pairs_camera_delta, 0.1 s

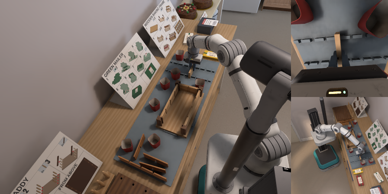R 319 -194 1343, 15 60 79, -88 -28 38, 12. Base. Camera 1033, -15 -60 -79

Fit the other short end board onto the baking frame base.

position x=+0 y=+0 z=+0 grip=-12 | base forward=+0 left=+0 turn_left=+0.0
